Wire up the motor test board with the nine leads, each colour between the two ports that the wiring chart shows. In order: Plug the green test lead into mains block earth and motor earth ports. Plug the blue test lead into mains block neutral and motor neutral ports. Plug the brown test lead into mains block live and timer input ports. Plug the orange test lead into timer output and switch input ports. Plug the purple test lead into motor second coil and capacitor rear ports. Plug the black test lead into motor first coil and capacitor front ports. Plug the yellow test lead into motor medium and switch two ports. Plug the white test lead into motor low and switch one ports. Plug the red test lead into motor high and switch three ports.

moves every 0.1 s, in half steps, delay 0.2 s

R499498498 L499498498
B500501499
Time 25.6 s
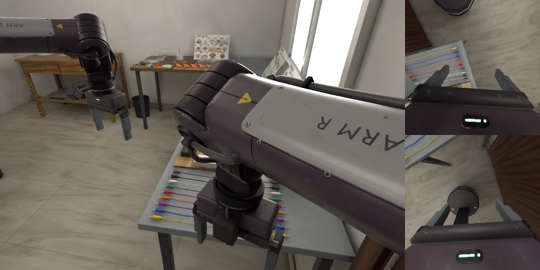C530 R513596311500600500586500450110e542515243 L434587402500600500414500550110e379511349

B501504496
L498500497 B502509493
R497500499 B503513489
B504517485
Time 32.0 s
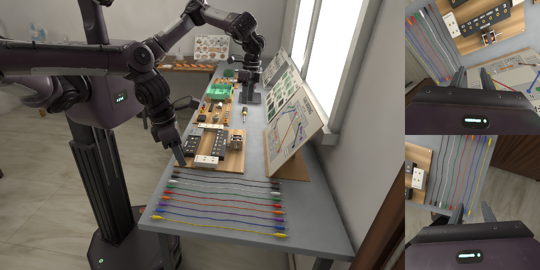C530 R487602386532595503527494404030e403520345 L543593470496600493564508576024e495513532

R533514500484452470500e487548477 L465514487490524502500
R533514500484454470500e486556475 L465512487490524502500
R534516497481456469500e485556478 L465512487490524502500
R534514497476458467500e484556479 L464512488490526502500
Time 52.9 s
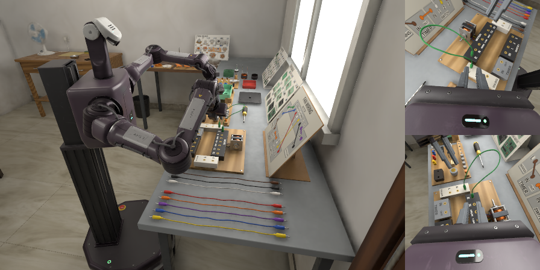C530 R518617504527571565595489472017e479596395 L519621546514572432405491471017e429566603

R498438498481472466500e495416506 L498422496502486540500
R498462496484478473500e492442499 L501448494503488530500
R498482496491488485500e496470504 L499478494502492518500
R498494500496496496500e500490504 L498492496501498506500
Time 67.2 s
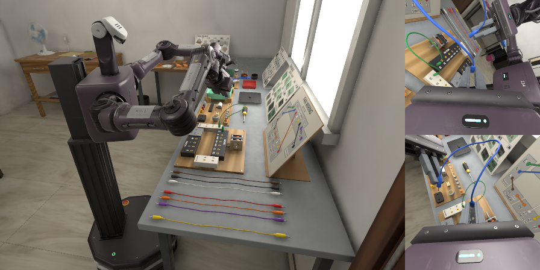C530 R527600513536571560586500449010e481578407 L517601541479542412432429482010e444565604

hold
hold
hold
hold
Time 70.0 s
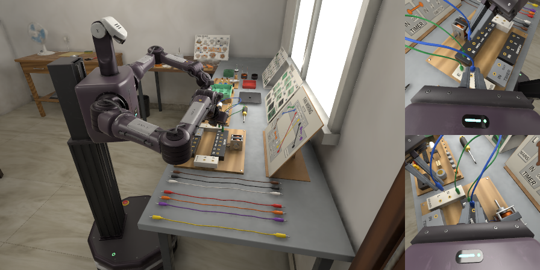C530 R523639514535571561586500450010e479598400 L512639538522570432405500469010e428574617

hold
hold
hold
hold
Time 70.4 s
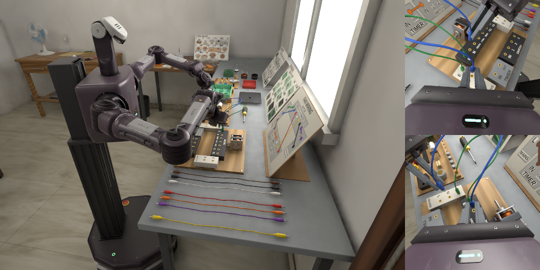C530 R523639514535571561586500450010e479598400 L513639537522570432405500469010e428574617

R498518498500500498500 L496516500
R498536498 L494534499
R498538498 L496536500
R498528498 L498526500
R496518498 L498518498
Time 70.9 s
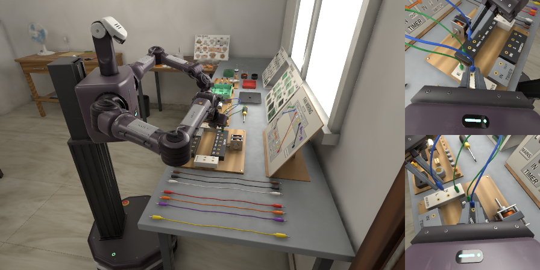C530 R523644514536571561586500450010e478601400 L512644538522570432405500469010e429576617

R498512498 L496512498
R498510500 L496510498
R498510500 L498510500
R498510498 L498510500
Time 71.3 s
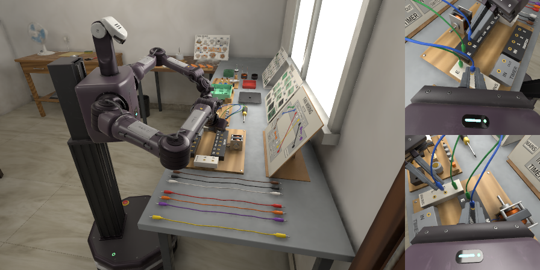C530 R523648514536571561586500450010e477603400 L512648538522570432405500469010e430577617

R498510498 L498510498
L498508498502500502500
hold
R498506498
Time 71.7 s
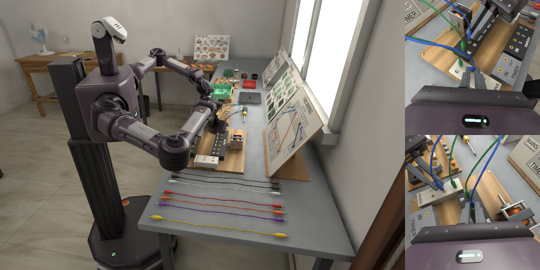C530 R523650514536570561586500450010e477604399 L512650537522570432405500469010e430577617

hold
R498506498
R498512498 L496508500
R498518498 L496514500
R498518498e502500502 L496518500
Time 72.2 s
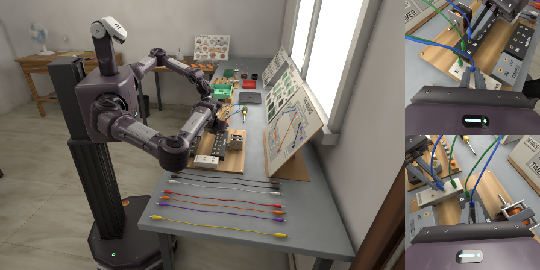C530 R523650514536570562586500450010e477604399 L512650537522570432405500469010e430577617

R498522498 L498518500
R498526498 L498522500
R498528498 L498524500
L498520500
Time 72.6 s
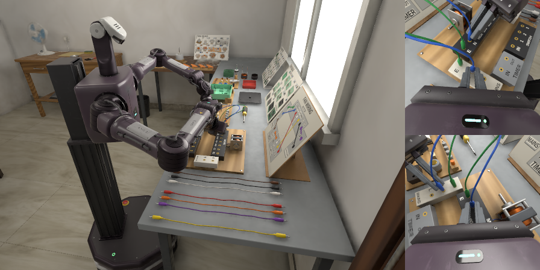C530 R523652514537569562586499450010e477604399 L512652538522570432405500470010e431578617

R498520498
L498518500504500502500
hold
L498516500
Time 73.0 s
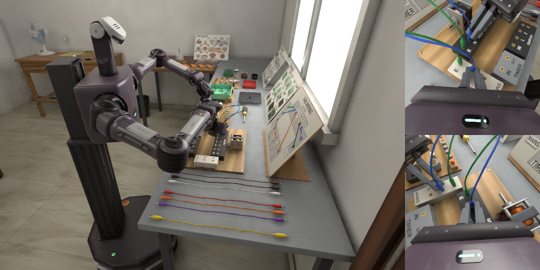C530 R523652514537569562586499450010e477604399 L512653537522570432405501470010e431579617

R498508498 L498506500
R498498498 L496496500
R498494498 L496494500
hold
hold
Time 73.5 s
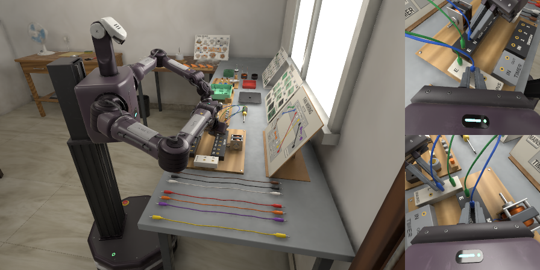C530 R523652514535570562587500450010e477604399 L512653537521571432405500470010e431578617

hold
hold
R498498498 L498498500
R498502498500500498510 L498500500500500500510
R498502498500500498507 L498502500500500500507
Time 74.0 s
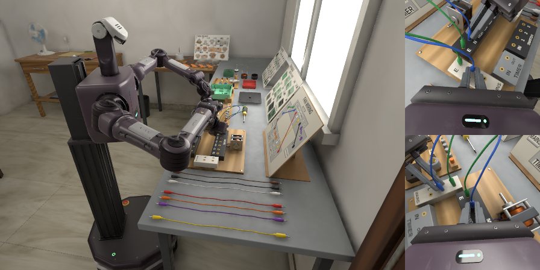C530 R523652514535571561586500450010e477604399 L512652537521571433405500470010e431578617

hold
hold
hold
hold
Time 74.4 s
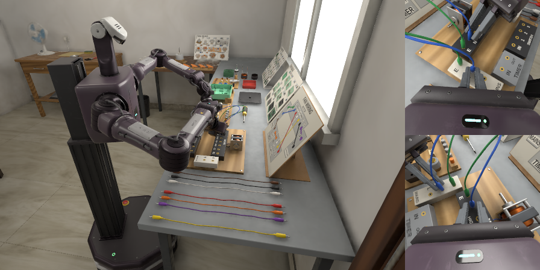C530 R523653514536570561586499450017e477604399 L512653538521571433405500470020e431578617

R494498496 L496496500
R487482483 L495488508
R481462468 L492476517
R470434453500500500500 L490456525
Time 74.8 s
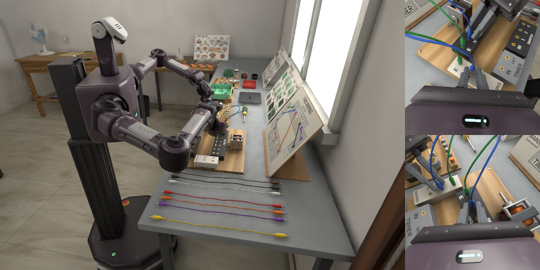C530 R522651512536571561586499450017e476603398 L512652538521571433405500470017e430578617

R463414443 L487438533
R463398445e472452455 L487416533
R470390453498498498500e478442470 L490398527500500502500
R480392470491490489500 L495386516499496514500
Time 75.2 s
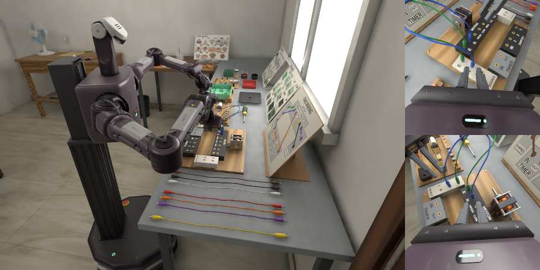C530 R516634501536570561586499449017e470595388 L510639545522571433405500469017e422576619

R491398487484478477500 L497380506500492528500
R496408496479472468500 L500388500501488536500
R498420498475470466500 L500398496501484540500
R498442500475472468500 L498424496503486538500e540440459
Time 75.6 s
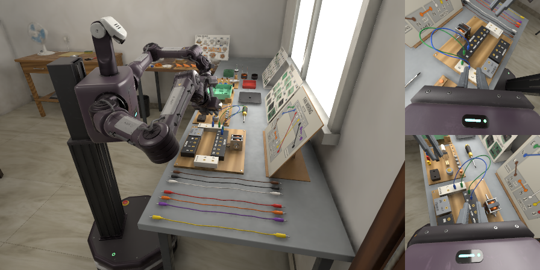C530 R513611497540570559591480463017e470584388 L509614548513573433408483464017e424567616

R496462500480476474500 L496452496503490530500
R498482500489488485500 L498478498503494516500
R498494500 L498494498
hold
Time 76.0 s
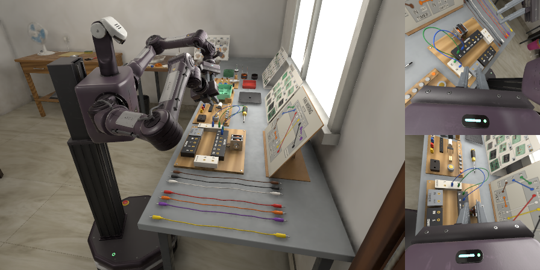C530 R513603497544571556589459482017e471578391 L509603548502576435417465456017e430558610

R498498500500500500500 L498498500500500500500
hold
hold
B501500492
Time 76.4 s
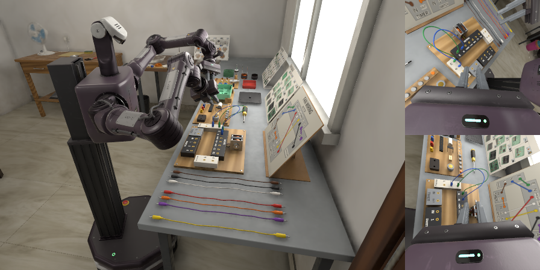C530 R513602497544571555589459482017e471578391 L509602548502576435418464456017e431558610

B504501479
B506502464
B508502452
B510502441
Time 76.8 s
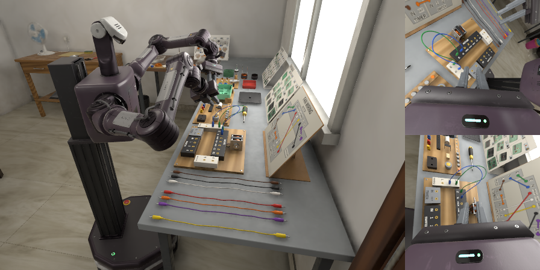C530 R515602491547571553588459477017e467578387 L514602541498576435415464461017e439558608

B511502434
B512502430
B512502429
B511502431
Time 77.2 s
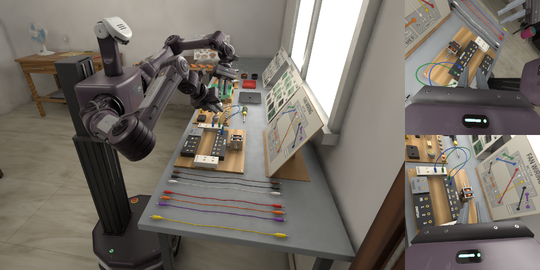C530 R517603467556571542582459460017e449578375 L526603517485576437409464478017e466558597

B510502437
R496498499 B509502446
B508501457
B505501470
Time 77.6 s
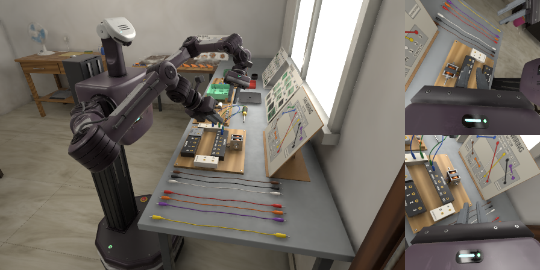C530 R514603444564571531573459445017e430578367 L533603491473576441407464496017e489558582

B502501485
hold
hold
hold
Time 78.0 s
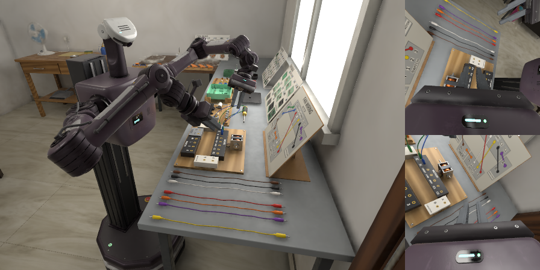C530 R513603437565571527569459441017e424578365 L534603483470576442407464502017e496558576

hold
hold
hold
hold
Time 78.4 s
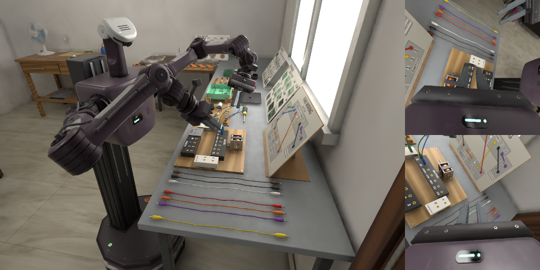C530 R513603437565571527569459441017e424578365 L534603484470576442407464502017e496558576

R497498499499498498504 L496498500501500502504
R499498492492490493500 L493498499505496506500
R500500485483480486500 L488500499510490513500
R501500478475470478500 L479498498518486520500
R503498472469464475500 L472498497522482525500
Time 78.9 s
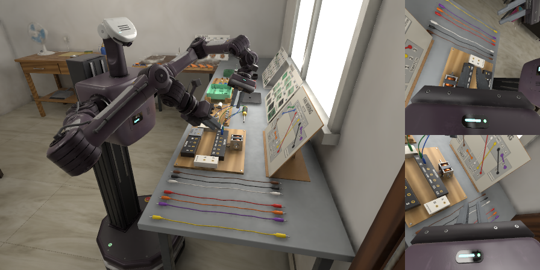C530 R513603436566570528571454447018e422579364 L533603484469576444408461498017e496557575

R508498468465464472500 L464498494522482525500
R513502466463464473500 L458500495524482524500e500480476
R520506462462464473500 L449504494527480525500e496478482
R530514460460466474500 L439508490527480525500e499486487
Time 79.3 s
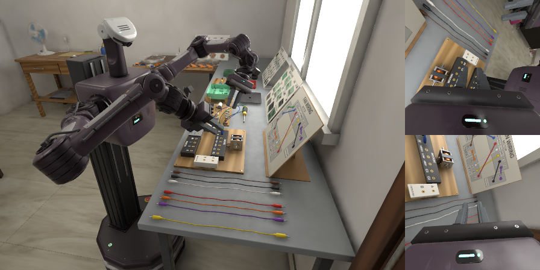C530 R515603429572562530568428485021e414583361 L526603482460578453420445477021e497554570

R543524463457468473500 L429518484527480525500e507502490
R558534467457470473500 L421528481529480524500
R572542474456472476500 L412540476530478524500
R583552480453472478500 L405548468532476523500
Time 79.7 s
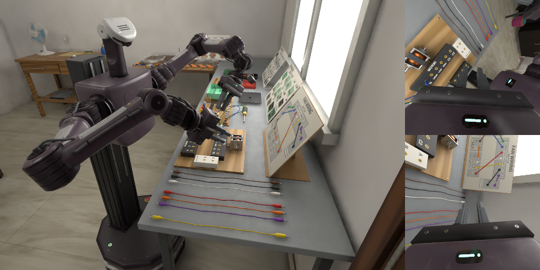C530 R523607422576557530554418520021e412587360 L513606479453579461435439456021e498554569

R593560493452474480500e566508519 L401556461534476522500
R601564505451476483500 L402562452536476521500
R601568516450478485500 L407568445536476521500
R597572526449478490500 L416570441537476518500
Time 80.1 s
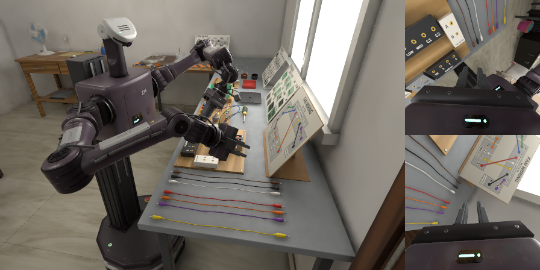C530 R543620418579555527533425558021e425589364 L493617471445579472455444430021e505562563

R590574534447478495500 L427574436539476518500
R577574540446480498500 L440576435541474517500
R559570539446480502500 L455574444542474516500
R542564534448480506500 L469568455542474514500
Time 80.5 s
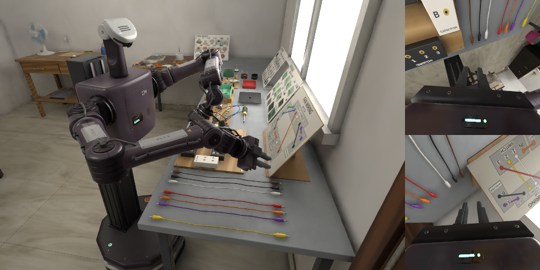C530 R564636424578559518516452586021e446590377 L476633458437576485477463410021e512571543

R524550524451480509500 L481558471535478510500
R508542514458482510500 L490546487530482508500
R501534506471488509500 L497538497522486505500
R499528503483492506500 L497532499514492502500
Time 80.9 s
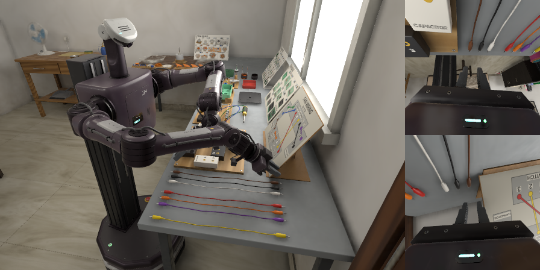C530 R573650430573568506503488599021e458588390 L470647449431572496496490401021e513579527

R499516503492496501500 L498520501507496501500
hold
R496498502500500500500
L498498501
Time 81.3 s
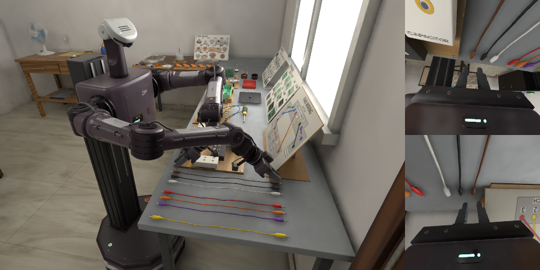C530 R573655430571570501498500600021e459588393 L470653449429571499502500400021e513582524

R497500503 L498502501
R496516506 L499522503
R494532507 L498542505
R495534504498500501500 L497544503
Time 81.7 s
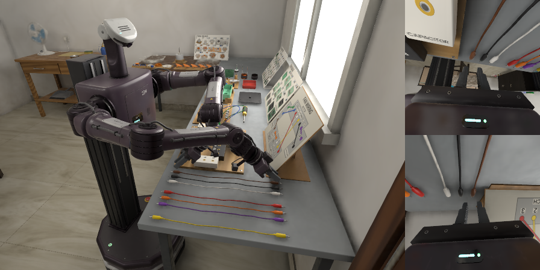C530 R573656430571570502498500600021e460589393 L470654449429571498502500400021e513583524

R496526502e508506512 L498534501
R496512502500500500500e505504506 L498518501
Re503504503
hold
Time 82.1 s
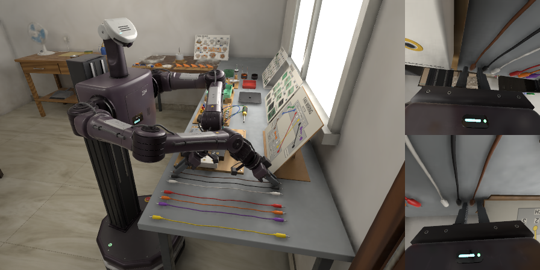C530 R572663431570571501498501600021e460591394 L470663449429571499502500400021e513586523

R498498501500500500479 L498500501500500500479
hold
hold
hold
hold
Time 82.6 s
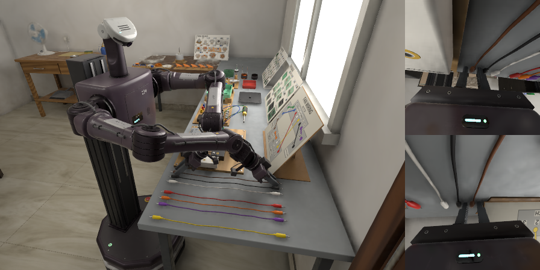C530 R572663431570571501498500600019e460591394 L470663449429571499502500400015e513586523

hold
L496500502
hold
hold
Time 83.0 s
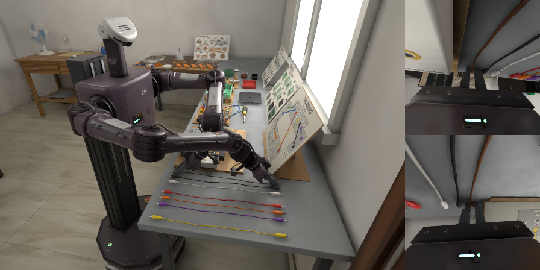C530 R572663431570571501498500600010e460591394 L470663449429571499502500400010e513586523

R498466501507504501500 L498482501495500498500
R497434499516510502500 L499466503486502493500
R494414496528518505500 L501454508473506488500
R490412492541524508500 L505448515460510485500
R485408482548528509500 L513446525456512480500
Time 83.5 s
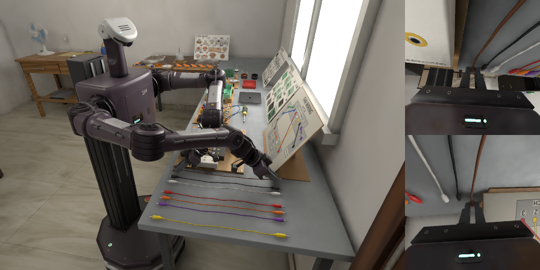C530 R572651431569572505506488599010e459587392 L470657450433574492499489401010e514584530

R479408477549530511500 L522444534457514478500e493466595
R467406471549530511500 L530440541459514477500
R460404470547530512500 L536436545461514476500
R451406469546530514500 L545434546464516474500
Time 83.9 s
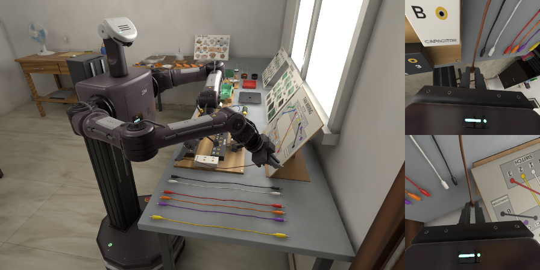C530 R569633427566573515526458587010e453584384 L474646456443578475487461409010e512577552

R442408474547528516500 L555432548466518474500
R434416475548528518500 L564430546467518471500
R426424483546530519500 L572430542469518470500
R420438492544530520500e455492468 L577430535472520471500
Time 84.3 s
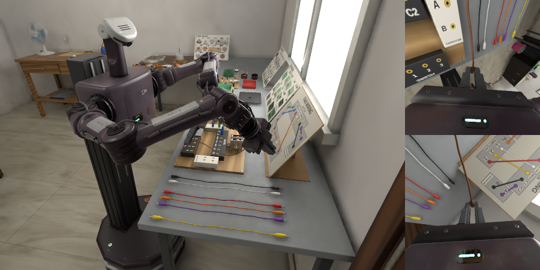C530 R557613420563573527549436559010e445581377 L486631466455579459467442425010e504573573

R416452503545528521500e448488467 L583432528473522470500
R415472516544528524500e451502469 L585436519477522469500
R415488530544528524500e457520473 L585438512480522470500
R420496541542528525500e459516477 L579444506482524471500
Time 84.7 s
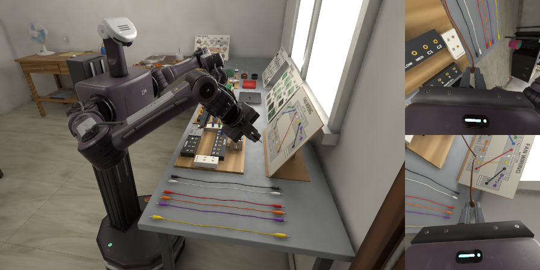C530 R540600419559571537569431522010e433579369 L503616474466578448442439446010e497570581

R424500550543528527500e461508482 L574450499484526470500
R433500561542528529500e474514486 L566458495486526469500
R445502567540528530500e490516493 L556466492487528471500
R456502568540528530500e502518499 L545480493489530472500
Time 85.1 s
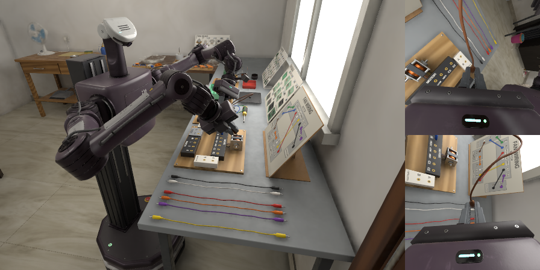C530 R521599429554569548583449480010e425583364 L523603475474578443419450469010e498564578

R464500567539528533500 L534488493492530473500
R474500564537528534500 L524494494494530472500
R482500558537530534500 L515498493495532474500
R489500549535528533500 L509500496496532476500
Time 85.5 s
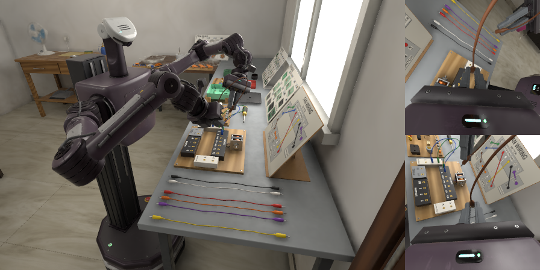C530 R514600442549567556585476453010e426586365 L531600473477579443407465489010e499559573

R493498538529526531500 L504498498496530477500e496478482
R498498529523522527500 L499498498498524481500
R499498522518518520500 L497498499499520487500
R499498512509510511500 L498500501499512494500
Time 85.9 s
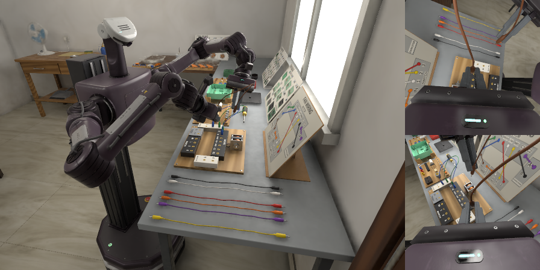C530 R512600452546565561575509434010e431589367 L533600473478581446402483513010e498555570

R497500503503502503500
hold
hold
hold
